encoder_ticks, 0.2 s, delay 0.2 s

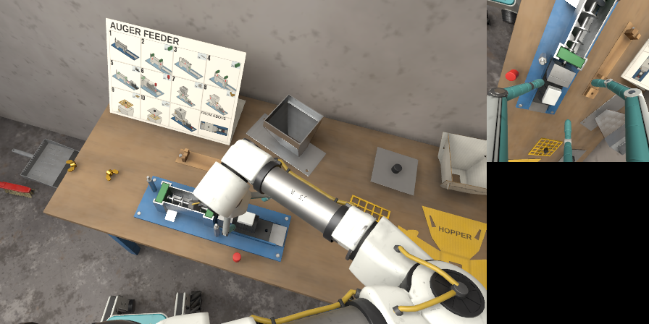R joints 44 84 -65 128 -126 74 -107, 373 -371 110, 26 -17 -95, 88 -35 31, 112, tips 0 -63 199, 54 31 200, -54 31 199. Torso joints 451. Base. Camera 72 -327 933, 46 -6 -89, -5 -100 4
2551,2999,1311,3510,618,2893,826,112,0,-63,199,54,31,200,-54,31,199,451,0,0,2048

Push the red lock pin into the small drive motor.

2561,3047,1324,3538,697,2892,776,90,0,-50,199,44,25,200,-42,25,199,451,0,0,2048
